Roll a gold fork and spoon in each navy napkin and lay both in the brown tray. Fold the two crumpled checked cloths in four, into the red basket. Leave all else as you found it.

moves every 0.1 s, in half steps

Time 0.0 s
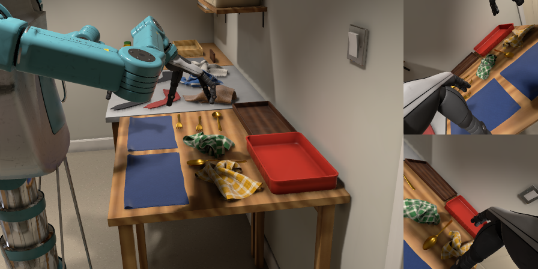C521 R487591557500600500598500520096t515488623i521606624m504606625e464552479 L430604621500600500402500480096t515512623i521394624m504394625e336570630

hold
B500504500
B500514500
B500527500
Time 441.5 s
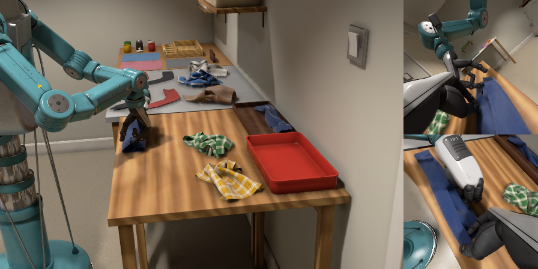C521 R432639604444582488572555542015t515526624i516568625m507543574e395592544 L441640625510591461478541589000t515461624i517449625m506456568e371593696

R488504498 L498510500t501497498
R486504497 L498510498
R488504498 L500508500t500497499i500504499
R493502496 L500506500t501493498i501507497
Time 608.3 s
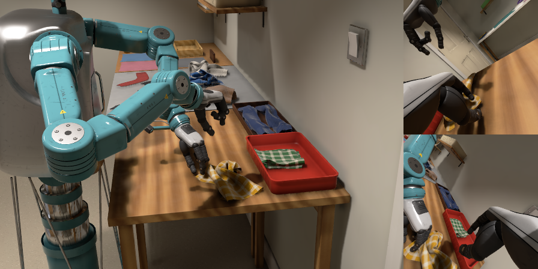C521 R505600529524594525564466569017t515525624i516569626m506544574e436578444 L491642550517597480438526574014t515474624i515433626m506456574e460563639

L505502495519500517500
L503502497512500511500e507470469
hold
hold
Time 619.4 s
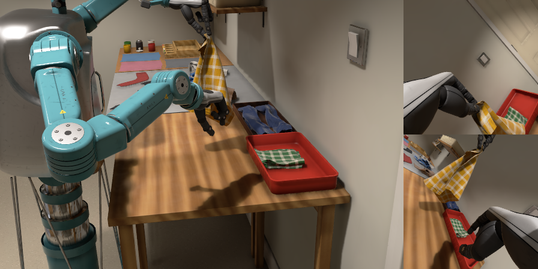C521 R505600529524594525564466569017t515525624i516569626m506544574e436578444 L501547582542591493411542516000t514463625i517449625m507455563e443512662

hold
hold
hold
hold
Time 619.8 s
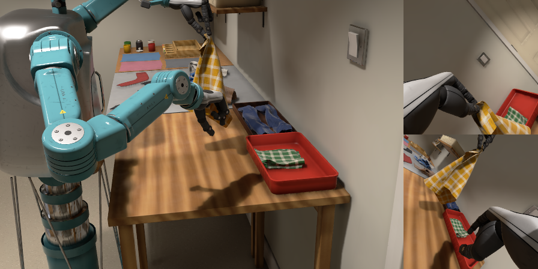C521 R505600529524594525564466569017t515525624i516569626m506544574e436578444 L501547582542591493411542516000t514463625i517449625m507455563e443512662

hold
hold
hold
hold
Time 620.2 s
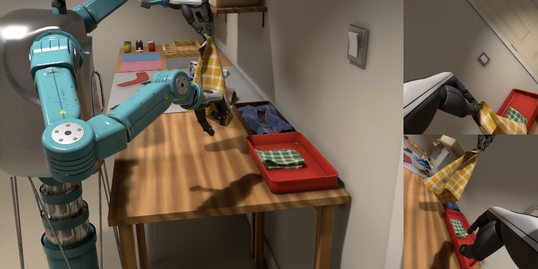C521 R505600529524594525564466569017t515525624i516569626m506544574e436578444 L501547582542591493411542516000t514463625i517449625m507455563e443512662

hold
hold
hold
hold
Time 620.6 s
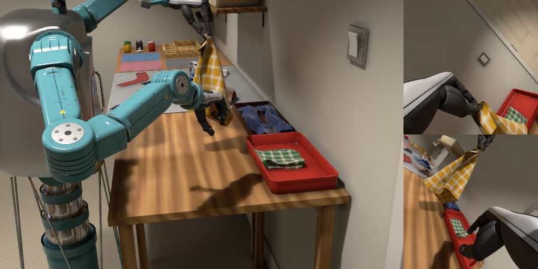C521 R505600529524594525564466569017t515525624i516569626m506544574e436578444 L501547582542591493411542516000t514463625i517449625m507455563e443512662

hold
hold
hold
hold
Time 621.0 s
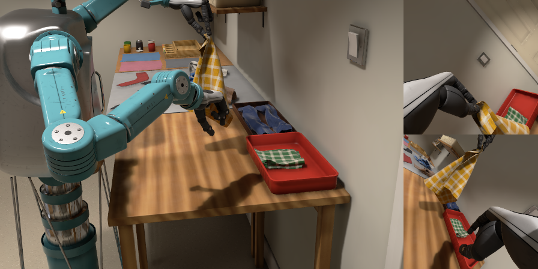C521 R505600529524594525564466569017t515525624i516569626m506544574e436578444 L501547582542591493411542516000t514463625i517449625m507455563e443512662

L502498500
B499499502
L504500499 B498498503
L504500499500502500500 B497497504
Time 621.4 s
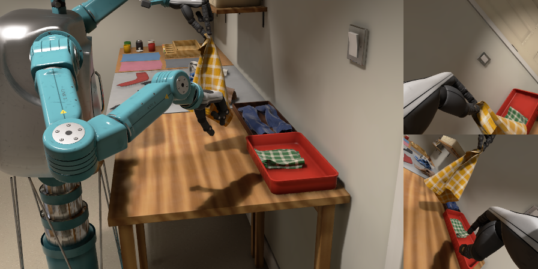C521 R505600530523594525564466569017t515525624i516569626m506544574e437578444 L501547582542591493411542516000t514463625i517449625m507455563e442512662

L506500499 B496496506
L508500500500502500500 B496495507
L510500500500504500500 B495494508
L512500501500504500500 B494493509
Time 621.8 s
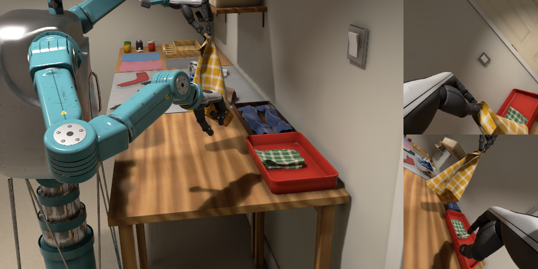C521 R504600530523594525562466570017t515525624i516569626m506544574e438578442 L501547582542591493411542516000t514463625i517449625m507455563e439513661

L512500501500504500500 B493493510
L514500502500504500500 B493492511
L516500502500506500500 B493491512
L516500500500506500500 B492491513
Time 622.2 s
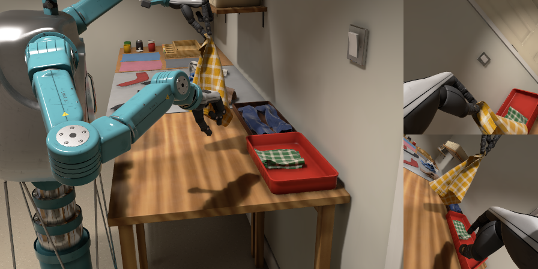C521 R503600530522594526560466573017t515525624i516569626m506544574e440578440 L501547582541591493411542516000t514463625i517449625m507455563e434515659

L516500501500506500500e500500500 B491490513
L516500503500506500500 B491490514
L518500502501506498500 B490489515
L521502500500506500500 B490489516
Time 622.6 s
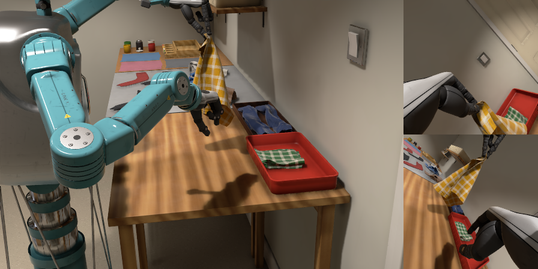C521 R502600530521594527556466575017t515525624i516569626m506544574e442578437 L501547583542591493411542516000t514463625i517449625m507455563e427516656

L521500501500506500500 B490488516
L519498500500506500500 B490488516
L521498501500506500500 B489488517
L522500500498508499500 B489488517
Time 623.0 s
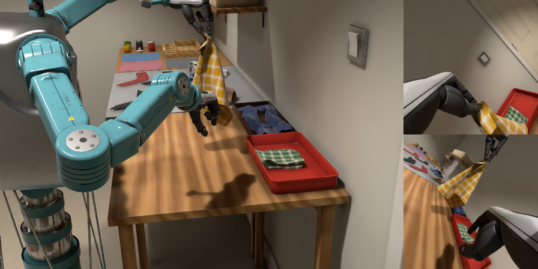C521 R500600529520594528553466578017t515525624i516569626m506544574e445578434 L501547583541591493411542516000t514463625i517449625m507455563e420517652

L521500502498508499500 B489488517
L521500502500506500500 B489488517
L522500500500506500500 B489487517
L520500500500506500500 B490487517
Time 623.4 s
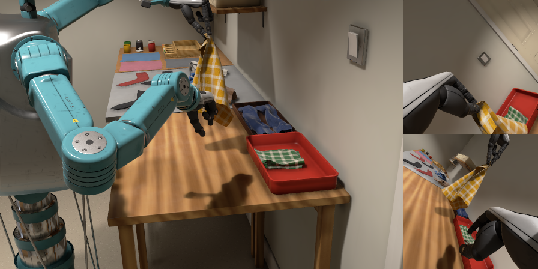C521 R498600529518594529548466581017t515525624i516569626m506544574e449578431 L501547583541591493411542515000t514463625i517449625m507455563e413519647

L520500500501506498500 B490488516
R500500500 L521500501501508498500 B490489516
L519500503500506500500 B490489516
L517498502500506500500 B490489515
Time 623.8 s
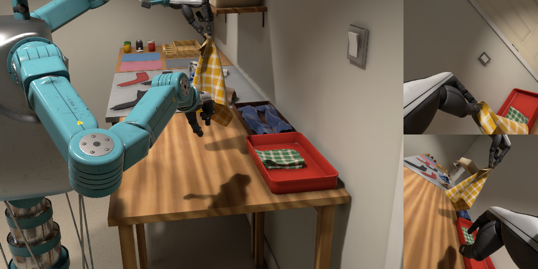C521 R497600529516594530544466583017t515525624i516569626m506544574e452578429 L501547583542591493411542515000t514463625i517449625m507455563e407521642

L518500500500506500500 B491490514
L518500501500506500500 B492490514
L517502502500504500500 B492491513
L515500502500504500500 B492492512
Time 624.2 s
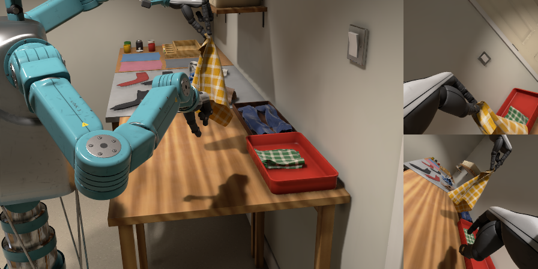C521 R495600529515594531540466585017t515525624i516569626m506544574e455578427 L501547583542591494411542515000t514463625i517449625m507455563e403522637

L513500501500504500500 B493492511
L512500503500504500500e503498495 B494492510
L512500500500504500500 B494494509
L509498501500504500500 B495495507
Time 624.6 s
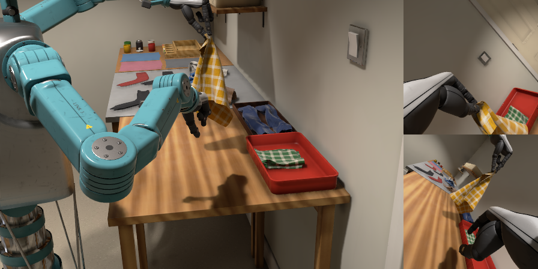C521 R494600528514594531538466586017t515525624i516569626m506544574e458578425 L501548583541591494410542515000t514463625i517449625m507455563e400522632

L506498501 B496495506
L506500502500502500500 B496496505
L507502500 B497497504
B498498503
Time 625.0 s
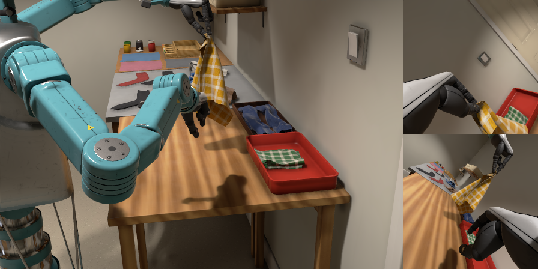C521 R494600528514594531536466587017t515525624i516569626m506544574e459578424 L501547583541591494411542515000t514463625i517449625m507455563e398523630

L502500501
hold
hold
hold
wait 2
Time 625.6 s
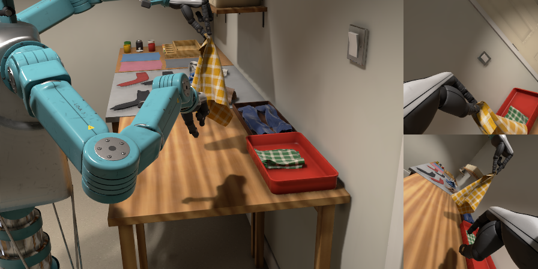C521 R493600528514594531536466587017t515525624i516569626m506544574e459578424 L501547583541591494410542515000t514463625i517449625m507455563e398523629

Re505476492
Re513446487
Re515436488
Re513442492
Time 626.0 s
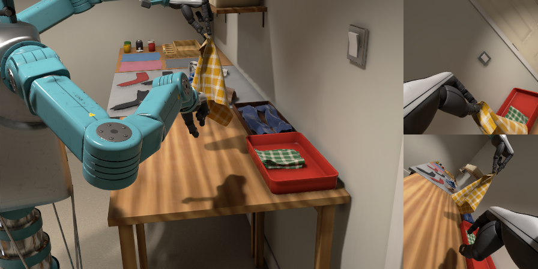C521 R493600528514594531536466587017t515525624i516569626m506544574e461570422 L501547583542591494410542515000t514463625i517449625m507455563e398523629

Re510452495
Re508460498
Re506468499
Re504476500
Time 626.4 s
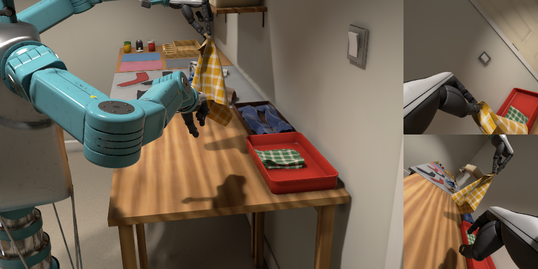C521 R493600528514594531536466587017t515525624i516569626m506544574e463561421 L501547583542591494410542515000t514463625i517449625m507455563e398523629

hold
Re503484499
hold
Re503484499
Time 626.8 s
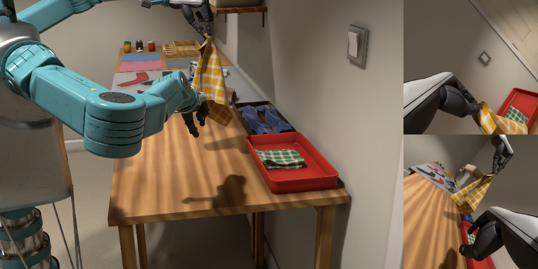C521 R494600528514594532536466587017t515525624i516569626m506544574e463557421 L501547583541591494410542515000t514463625i517449625m507455563e398523629

hold
R502498501502502501500t500503500i500497500
R498500506509508504500t500502500i500497499
R499498513519514508500t500507499i500492498m500500499
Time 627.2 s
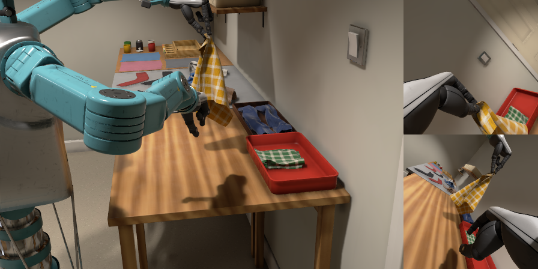C521 R494600529513593534539464585014t515526624i516567625m506544574e463556421 L501547583541591494410542515000t514463625i517449625m507455563e398523629

R496500517524518511500t500501500i500499500m499500500
R496498517527520510500t500505499i500495499m500500499e500502500
R496498517525520509500t500499501i500502501m500500501
R496496517524518511500t500503500i500498500
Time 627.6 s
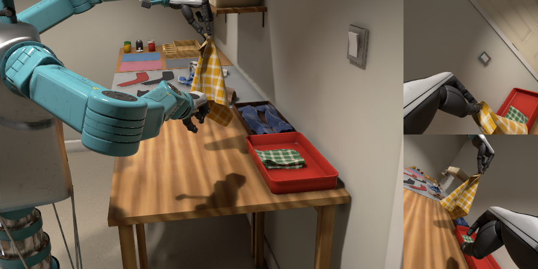C521 R493599533513587548553453571008t515530624i516563625m506544573e463557421 L501547583541591494410542515000t514463625i517449625m507455563e398523629

R496498517526518512500t501508498i501493498m500500498
R498500518527520510500t500499500i500501500m500500501
R498498518525520509500i499503501m500500501
R496498517525518509500
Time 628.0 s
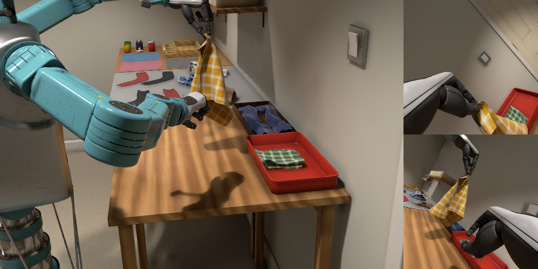C521 R492599537514577562565446553007t515531624i516563625m506543574e464563423 L501547583541591494410542515000t514463625i517449625m507455563e398523629

R495498518525518509500
R495498518526520512500
R496498517526520512500
R496500517525518509500
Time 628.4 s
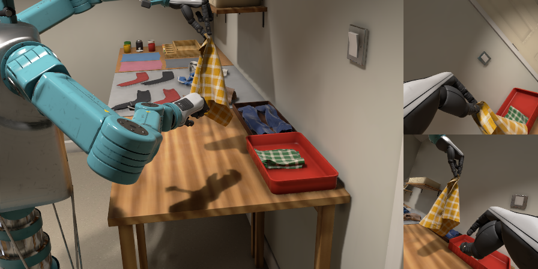C521 R491598541518566573576444532011t515529624i515565626m506544575e464572426 L501547583541591494410542515000t514463625i517449625m507455563e398523629

R495500518525518509500
R495500518524520511500
R495500518524520511500
R495500518525518509500
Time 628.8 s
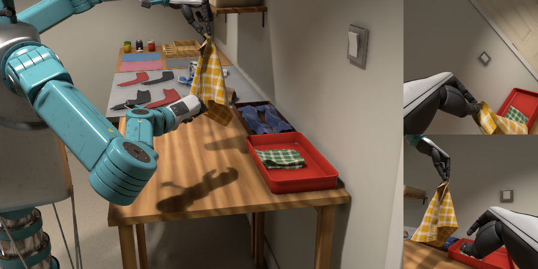C521 R491597545524553581583446510011t515529624i515565626m506544575e462585431 L501547583541591494410542515000t514463625i517449625m507455563e398523629

R495500518525518509500e484558535
R495500518524520511500
R492498523524520511500
R490498527524518511500
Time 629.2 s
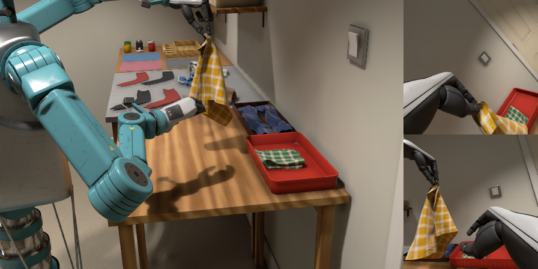C521 R490596550533539586587452489011t515529624i515565626m506544575e458598440 L501547583541591494410542515000t514463625i517449625m507455563e398523629

R488498526525518509500
R487498527525520509500
R486496529524520511500e468554565
R486496529524518511500e468546565
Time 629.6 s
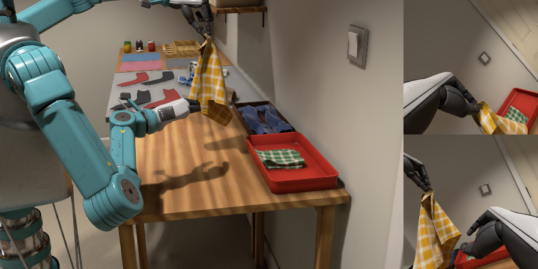C521 R488595556543526587587463468011t515529624i515565626m506544575e451611453 L501547583541591494410542515000t514463625i517449625m507455563e398523629

R487496527525518509500e465542565
R487498527525518509500e461538568
R488498530524518511500e460532569
R488498530524520511500e463524571
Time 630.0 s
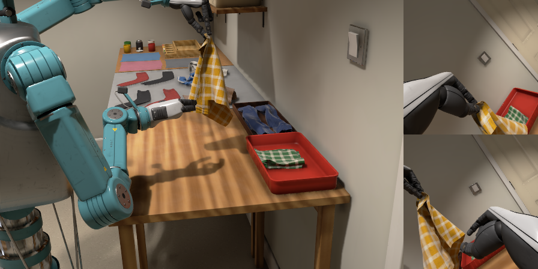C521 R485594562553514584584477451011t515529624i515565626m506544575e443619467 L501547583541591494410542515000t514463625i517449625m507455563e398523629

R487498532524520511500e475516572
R487498535525518509500e477512573
R488500537525518509500e468510575
R489500538522518510500e467504574
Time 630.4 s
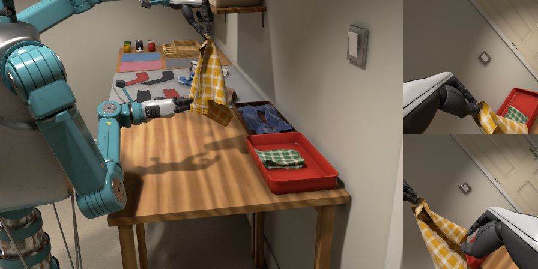C521 R483594569564503577577494436011t515529624i515565626m506544575e437622483 L501547583541591494410542515000t514463625i517449625m507455563e398523629

R493500526515510507500
hold
hold
hold
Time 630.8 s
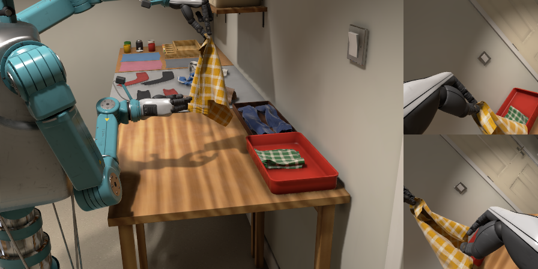C521 R482593572568500574574501432011t515529624i515565626m506544575e434622489 L501547583541591494410542515000t514463625i517449625m507455563e398523629

hold
hold
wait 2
R507500507
R517500514
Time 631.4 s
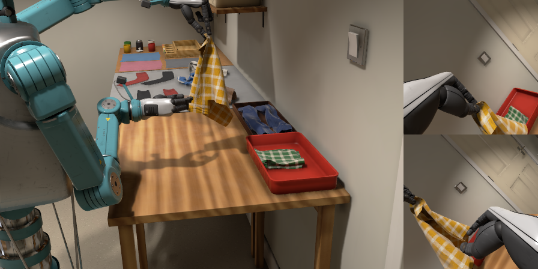C521 R483594573567500574574500433011t515529624i515565626m506544575e434622489 L501547583541591494410542515000t514463625i517449625m507455563e398523629

R522500517
R522502514
R521502511
R525500509
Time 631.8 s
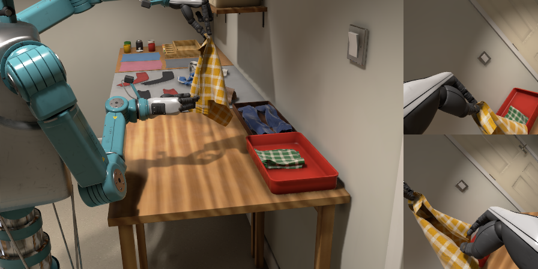C521 R488594576567500574574500433011t515529624i515565626m506544575e436621491 L501547583541591494410542515000t514463625i517449625m507455563e398523629

R526498507
R526500505
R526500505
R523500505
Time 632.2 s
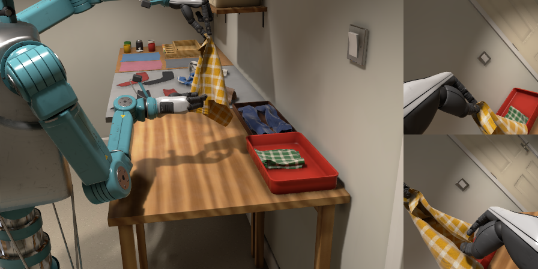C521 R494594577567500574574500433011t515529624i515565626m506544575e439620493 L501547583541591494410542515000t514463625i517449625m507455563e398523629

R515500503
hold
R500500500
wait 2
Rt500505500i501494500
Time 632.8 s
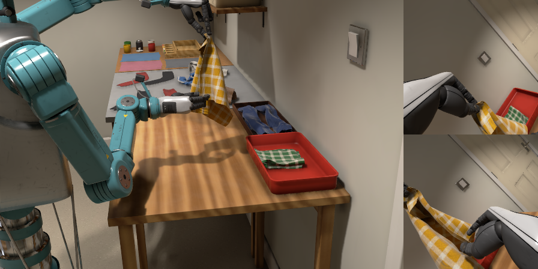C521 R495594577567500574574500433011t515529624i515565626m506544575e439620493 L501547583541591494410542515000t514463625i517449625m507455563e398523629

hold
Rt500505500i501494500
Rt500504500i501494500
Rt500504500i500494500
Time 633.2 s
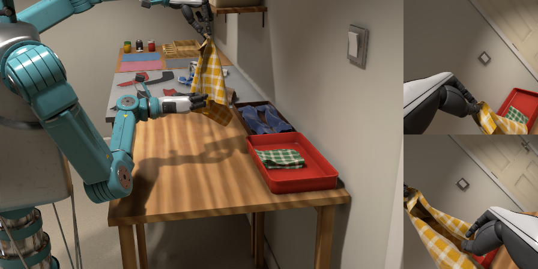C521 R495594577567500574574500433001t515534624i516558626m506544575e439620493 L501547583541591494410542515000t514463625i517449625m507455563e398523629

Ri500494500
Rt500504500i501494499
Rt500504500i501496499
Rt500504500
Rt500505500i501495499
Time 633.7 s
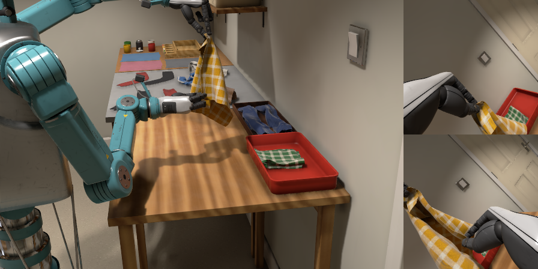C521 R495594577567500574574500433000t515538625i517553626m506544575e439620493 L501547583541591494410542515000t514463625i517449625m507455563e398523629

Rt500505500
Rt500506500
Rt500505499i500497499
Rt500508497i500492497m500500499
Rt501512496i501488496m500500497
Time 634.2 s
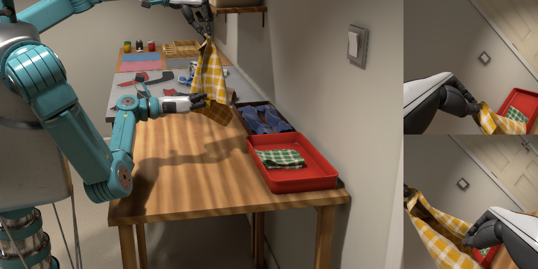C521 R495594577567500574574500433000t515540626i517554626m506544575e439620493 L501547583541591494410542515000t514463625i517449625m507455563e398523629

Rt501514495i502486495
Rm500500497
Rm500500497
Rm500500497
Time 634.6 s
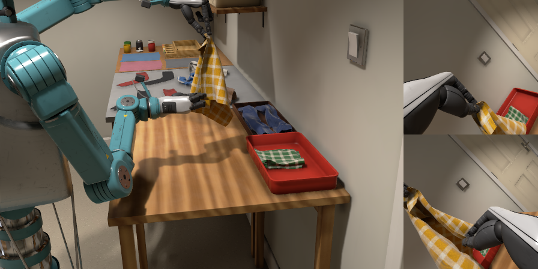C521 R495594577567500574574500433000t515540625i516552626m506544571e439620493 L501547583541591494410542515000t514463625i517449625m507455563e398523629

Rm500500497
Rm500500497
Rm500500497
Rm500500497
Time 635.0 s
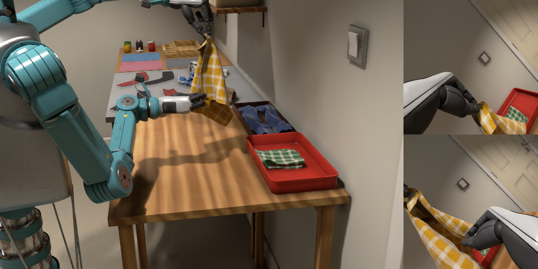C521 R495594577567500574574500433000t515540625i516552626m506544567e439620493 L501547583541591494410542515000t514463625i517449625m507455563e398523629

R505496496497498498500m500500497e514498493 L497500505496498500500
R512492489487494494500m500500497e526496474 L491498511488498500500
R516488482481488492500m500501498 L485498516483496501500
R518486480479486491500m500501498 L484498518483496501500
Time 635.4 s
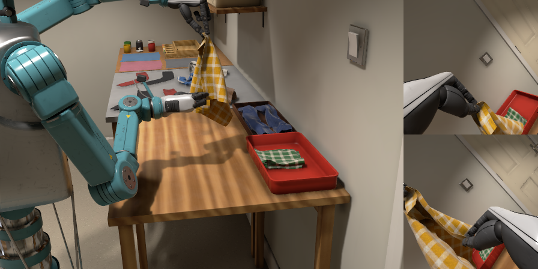C521 R497592575564504577577492436000t515540625i516552626m507544564e444619488 L499547585542590488410543510000t514463625i517449625m507455563e396524632

R518486480479488491500 L485498516483496501500
R519486481479488491500 L485500516481496500500
R519484481481488492500 L486504517481494500500
R516484482481488492500 L486506517483494501500
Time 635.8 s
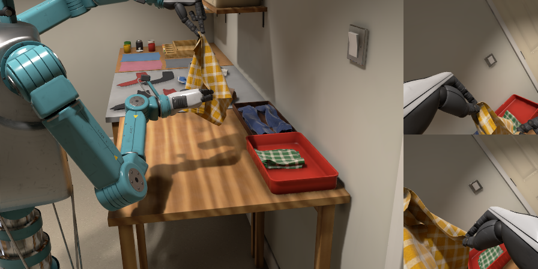C521 R501589572557512581581479446000t515540625i516552626m506545563e450617479 L496547588542588477410544501000t514463625i517449625m507455563e392527637

R516482482479488491500 L487506516483496501500
R518480483480488490500e539472458 L486508515481496500500
R517480485479486491500 L487510516481496500500
R515482484479486491500 L489512514483496501500
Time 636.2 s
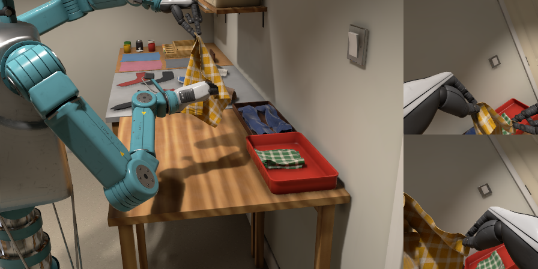C521 R504586568550521584584466458000t514540625i516552626m506545563e458611471 L493549591543584467410543492000t514463625i517449625m507455563e388531641

R515480484481488492500 L490514512483496501500
R514478485481488492500 L490514512481494500500
R513478487479488491500 L490516512481494500500
R514478485479488491500 L492516509483496501500
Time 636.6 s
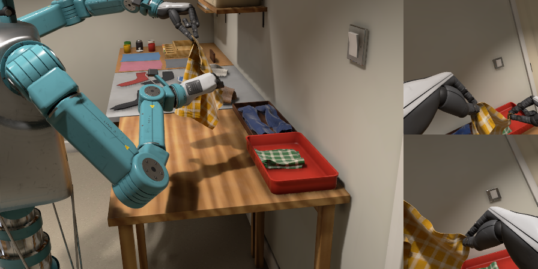C521 R507582565545530584585457470000t514540625i516552626m506545563e465604463 L491551593544580459411542484000t514462625i517449625m507455563e384536644

R514478485479488491500 L493518507483496501500
R513476487481486492500 L493520507481496500500
R511478490481486492500 L493522507481496500500
R511476490479488491500e527450472 L494522506483496501500e487520508
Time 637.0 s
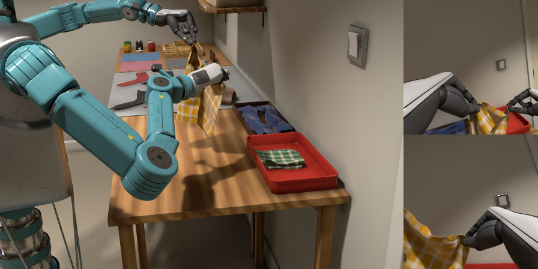C521 R509578562539540583584448486000t514541625i516552626m506545563e470595456 L489555595546573450411539476000t514462625i517449625m507455563e381542647

R511476490479488491500e526448474 L497522505483494501500e491520506
R511476490479488491500e524450475 L498524503481494500500
R510476492481488492500 L496526502481496500500
R509476494481488492500 L497526501481496500500
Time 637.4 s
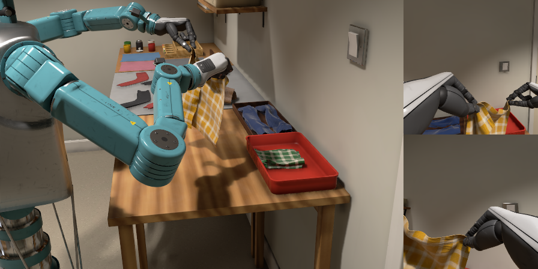C521 R512572560534551579581441504000t514541625i516552626m506545563e476585451 L489560595548565441412534466000t514462625i517449625m507455563e379547648

R506476494479486491500 L500526500483496501500
R506478494479486491500 L501528498483496501500
R508476495479488491500 L501526498481494500500
R507476497481488492500 L501528498481494500500
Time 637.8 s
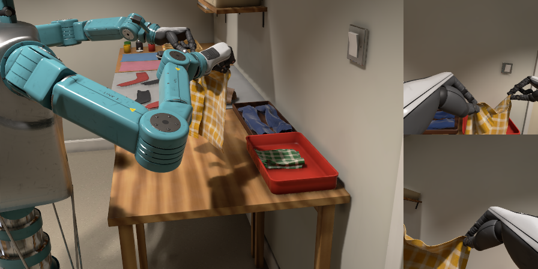C521 R513568559530561573576438520000t514541625i516552626m506545563e478575448 L489566595550557434413529459000t514462625i517449625m507455563e379556648

R505476496481488492500 L502528497483496501500
R504478498479486491500 L504528493483496501500
R503478499479486491500 L505530492481494500500
R502478501479488491500 L507528490481494500500
